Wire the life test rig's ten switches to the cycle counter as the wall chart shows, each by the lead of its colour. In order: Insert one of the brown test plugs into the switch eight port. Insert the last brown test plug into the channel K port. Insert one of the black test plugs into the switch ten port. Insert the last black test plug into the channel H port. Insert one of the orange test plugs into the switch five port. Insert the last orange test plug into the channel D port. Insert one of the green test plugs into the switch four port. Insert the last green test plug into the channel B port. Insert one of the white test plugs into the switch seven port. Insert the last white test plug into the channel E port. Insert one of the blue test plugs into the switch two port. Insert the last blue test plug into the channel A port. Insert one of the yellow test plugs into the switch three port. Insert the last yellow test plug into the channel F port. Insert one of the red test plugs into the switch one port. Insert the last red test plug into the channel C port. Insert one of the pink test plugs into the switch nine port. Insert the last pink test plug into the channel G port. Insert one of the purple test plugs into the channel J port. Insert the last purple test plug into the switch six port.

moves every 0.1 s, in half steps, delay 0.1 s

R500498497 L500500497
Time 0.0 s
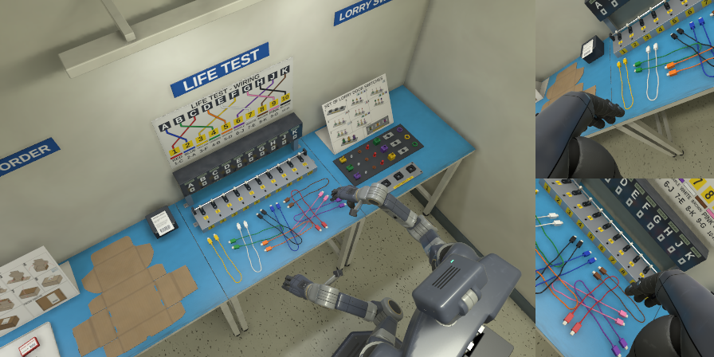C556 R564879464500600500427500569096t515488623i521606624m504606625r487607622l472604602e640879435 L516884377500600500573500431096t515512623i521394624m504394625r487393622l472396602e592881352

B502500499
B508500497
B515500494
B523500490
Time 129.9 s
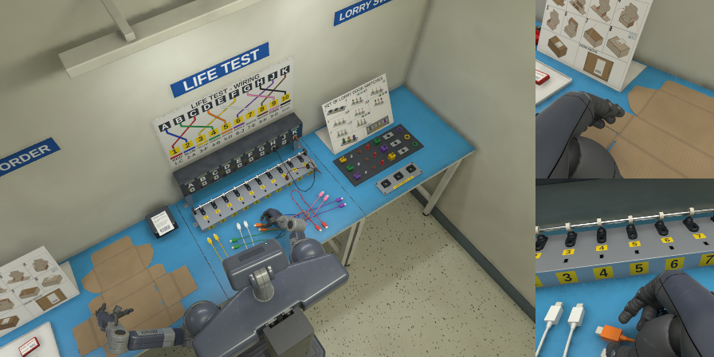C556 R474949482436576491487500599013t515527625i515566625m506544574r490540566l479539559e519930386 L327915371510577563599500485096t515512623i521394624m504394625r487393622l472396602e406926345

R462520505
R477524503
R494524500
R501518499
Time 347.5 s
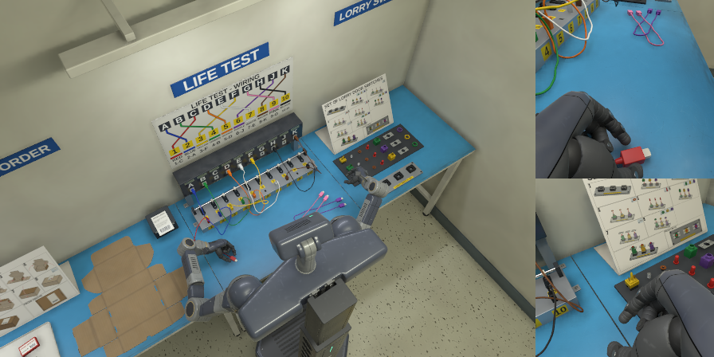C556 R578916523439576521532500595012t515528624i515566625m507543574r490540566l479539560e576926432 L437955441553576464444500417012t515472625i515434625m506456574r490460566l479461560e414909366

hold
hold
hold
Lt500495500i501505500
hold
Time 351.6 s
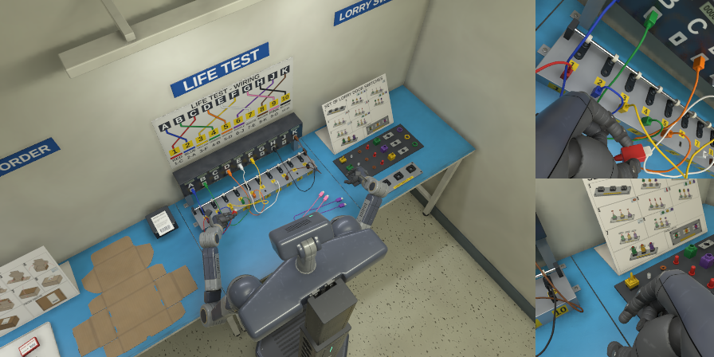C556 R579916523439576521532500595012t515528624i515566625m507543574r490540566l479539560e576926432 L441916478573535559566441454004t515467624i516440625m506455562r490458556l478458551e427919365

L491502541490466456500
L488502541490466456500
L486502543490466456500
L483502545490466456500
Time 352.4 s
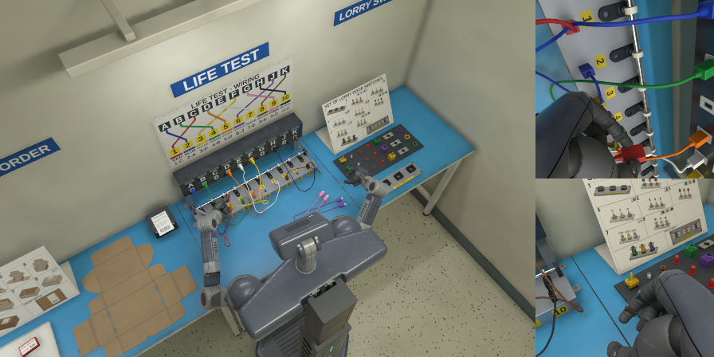C556 R579916523439576521532500595012t515528624i515566625m507543574r490540566l479539560e576926432 L433917501547504588523403492004t515467624i516440625m506455562r490458556l478458551e426916380

L467502563491474463500t503483494r500499500
L468502558494482475500
L472500546498492490500
L478498531
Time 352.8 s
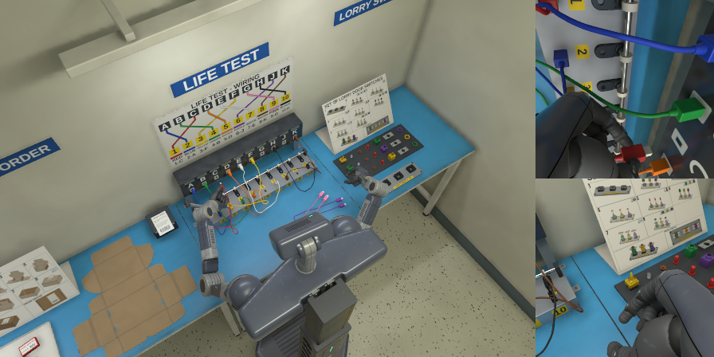C556 R579916523439576521532500595012t515528624i515566625m507543574r490540566l479539560e576926432 L426917515532500595500400500004t515466624i516440625m506455562r490457556l478458551e425910392

L486496520t501483494
L490498510500498500500
hold
L499498499
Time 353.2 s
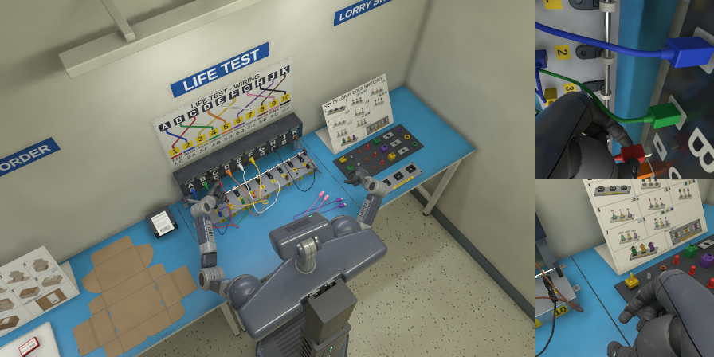C556 R579916523439576521532500595012t515528624i515566625m507543574r490540566l479539560e576926432 L423917520531500595500400500004t515466624i516440625m506455562r490457556l478458551e425906397

hold
hold
L499498501496500496500
L497498506490498490500
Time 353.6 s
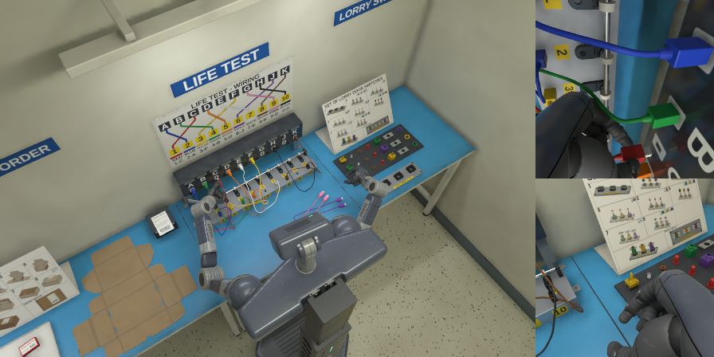C556 R579916523439576521532500595012t515528624i515566625m507543574r490540566l479539560e576926432 L423917520531501595498400501004t514466624i516440625m506455562r490457556l478458551e425905398

L496498507493498493500
L496498504497500497500e492486509
hold
hold
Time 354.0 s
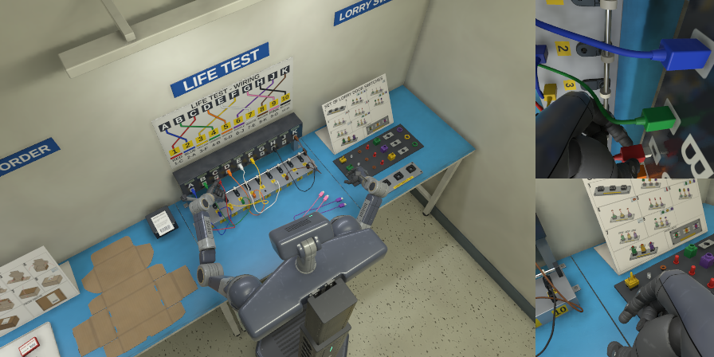C556 R579917523439576521532500595012t515528624i515566625m507543574r490540566l479539560e576926432 L422917522530503595495400505004t514466624i516440625m506455562r490457556l478458551e424903400

hold
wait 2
L500500500500498497500
L499500504497498494500
L497498506
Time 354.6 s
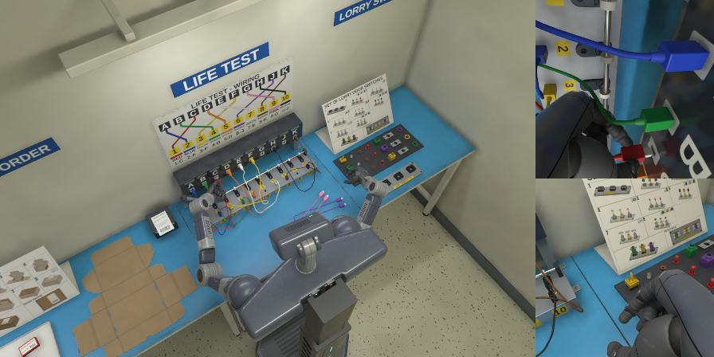C556 R579916523439576521532500595012t515528624i515566625m507543574r490540566l479539560e576926432 L422917522530503595494400505004t514466624i516440625m506455562r490457556l478458551e423902400

L494496506497500497500
hold
hold
hold
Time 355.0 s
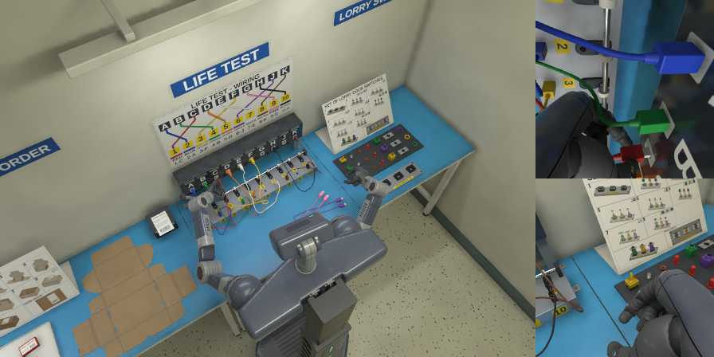C556 R579916523439576521532500595012t515528624i515566625m507543574r490540566l479539560e576926432 L421917523529505595491401507003t513466624i516440625m506455562r490457556l478458551e423901402

L496496504499500499500
L493496507496500499500
L494496506
hold
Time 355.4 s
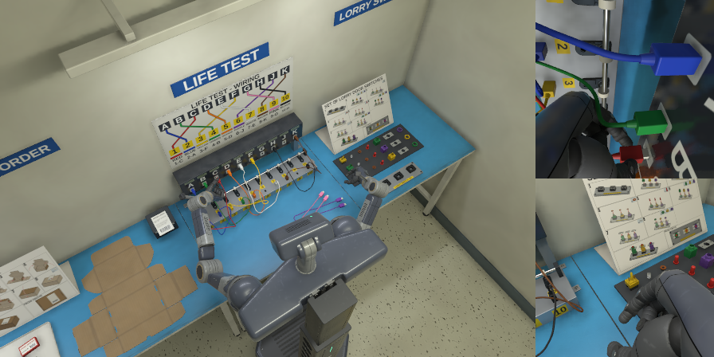C556 R579916523439576521532500595012t515528624i515566625m507543574r490540566l479539560e576926432 L421917524530506595491401509003t512465623i516440625m506455562r490457556l478458551e423899403

hold
L496490507496500496500t505481493i503520492
L496486510490500493500t507471488i505530486m500500501
L494486514487500493500t507470486i506532484
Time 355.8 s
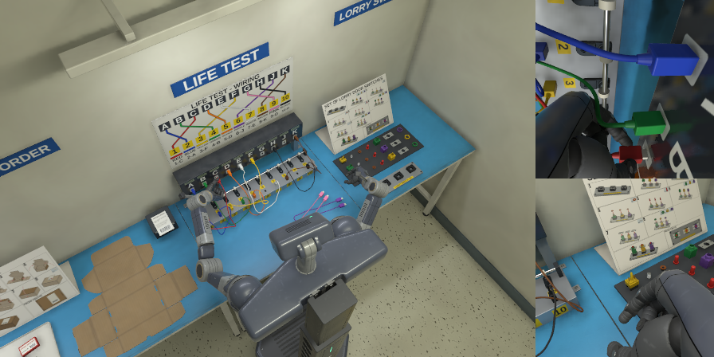C556 R579916523439576521532500595012t515528624i515566625m507543574r490540566l479539560e576926432 L421917524530508595489401511003t511465623i516439625m506455562r490457556l478458551e423898405

L492486517487498493500
L490484518491498494500t508471487
L489484520496500496500
L492486520
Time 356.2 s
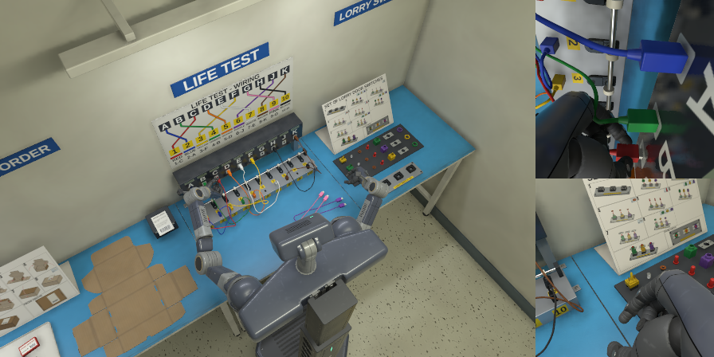C556 R579916522439576521532500595012t515528624i515566625m507543574r490540566l479539560e576926432 L420916525531516594483404522000t508461621i516437626m506455563r490457556l478458551e423891410

hold
hold
L499498504514498508500t512478491i506535484m500500499
L503506494523498514500t511482493i505531487
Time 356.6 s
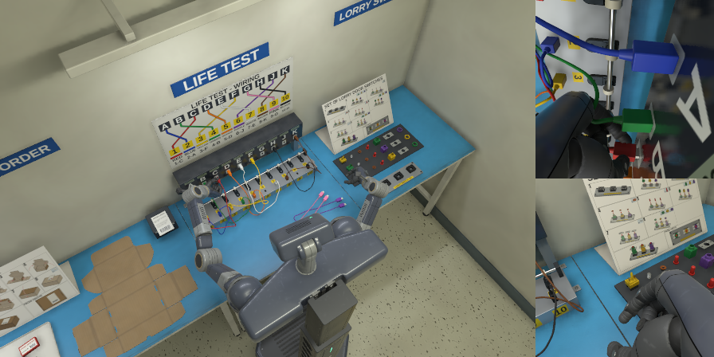C556 R579916522439576521532500595012t515528624i515566625m507543574r490540566l479539560e576926432 L419916526531517593482404523000t506458621i516436626m506455563r490457556l478458551e423889412

L503506494517498511500t511484494i505529489
Lt510483494i504526490
Lt509483494i504524491
Lt509484495i504523492
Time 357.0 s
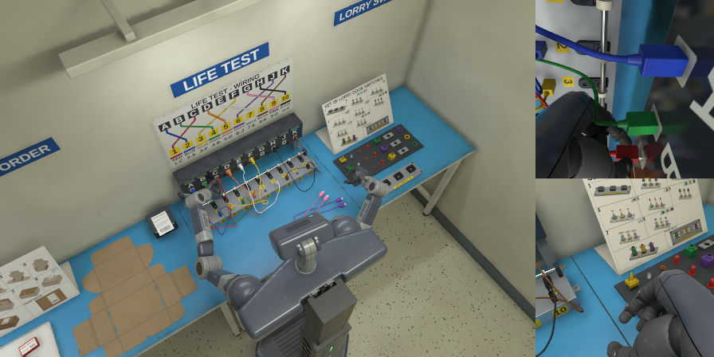C556 R579916523439576521532500595012t515528624i515566625m507543574r490540566l479539560e576926432 L420917525530509595488401512001t508462622i515438626m506455562r490457556l478458551e423897406

L500500500501500501500i504522492
L501502499507500504500t508490497i503516494m500500502r500501502l500501501
L501502499513500507500t507500500i501505497m500501507r500501504l501502505
L499502499509500506500t506508501i499497499m500500507r500503507l500501506
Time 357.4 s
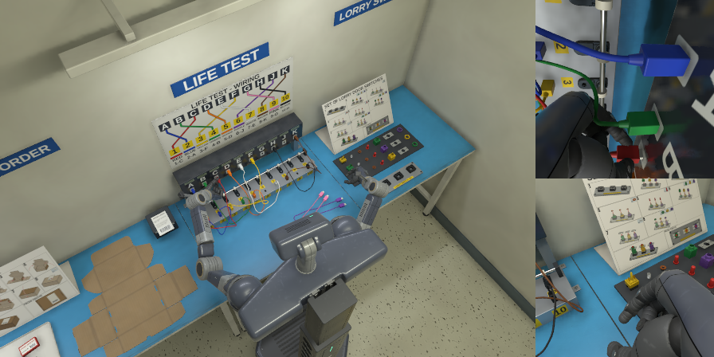C556 R579916523439576521532500595012t515528624i515566625m507543574r490540566l479539560e576926432 L420917525530507595490401510002t509464623i516439626m507455563r490457556l478458551e423898405

L499500499503500503500t506508502i499495500m500501509r500502508l501502507
Lt504507501i499495500r500501505
L503498494t501503500i499496500m500501504r500500502
L515502479r500500501l500500501
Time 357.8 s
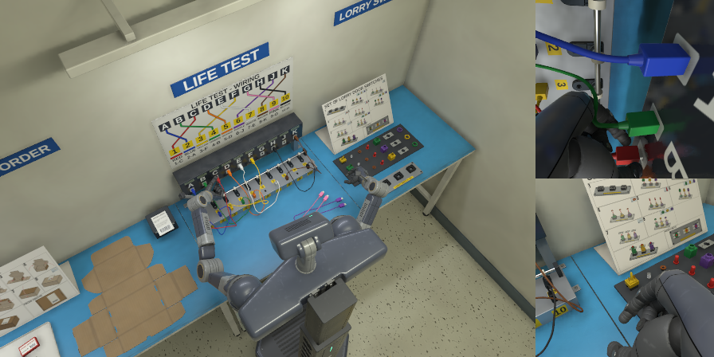C556 R579916523439576521532500595012t515528624i515566625m507543574r490540566l479539560e576926432 L420917525529504595492400506011t515472625i515434625m507456572r490460565l479461559e424900404

L525504466t499499500r500500501
L518502476i500501500
L506498491e496500493
hold
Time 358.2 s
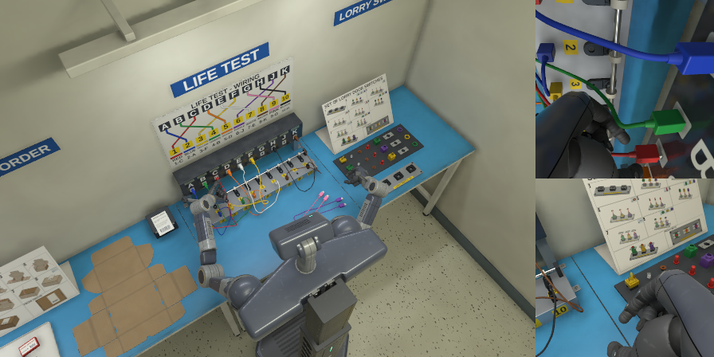C556 R579916523439576521532500595012t515528624i515566625m507543574r490540566l479539560e576926432 L423918520529504596492400506013t515473624i515433625m507457574r490460566l479461559e424904399

L500498497
hold
L499498496501500501500t500496500i500503500
L496498496509504508500t500495500i500504500
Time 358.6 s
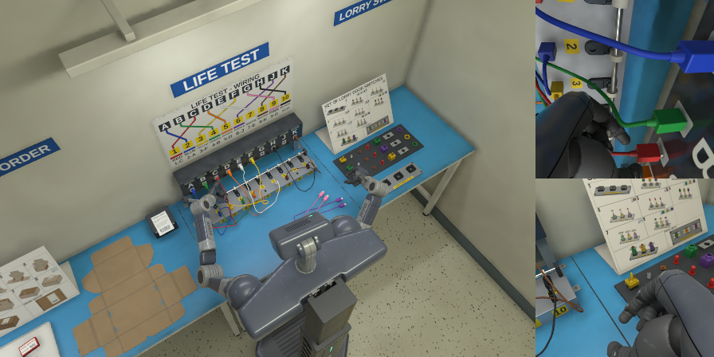C556 R579916523439576521532500595012t515528624i515566625m507543574r490540566l479539560e576926432 L424918520529504595492401506012t515472624i515434625m507457574r490460566l479461560e424904399

L494498494513506515500t500495500
L496498496509504511500t500495500i500504500
Lt500495500i501504500
Li501504500
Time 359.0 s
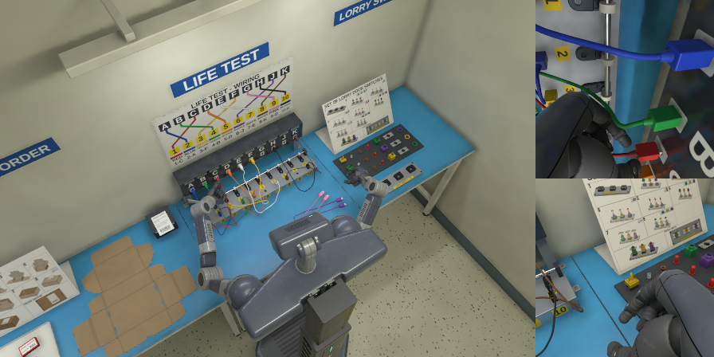C556 R579916523439576521532500595012t515528624i515566625m507543574r490540566l479539560e576926432 L423918520532500595500400500005t515467624i515437625m507457574r490460566l479461560e424905397

Lt500495500i501504500
L501496499t500495500i500504500
L504494501t500495500i500504500
L501494504497500497500t500497500i500501500
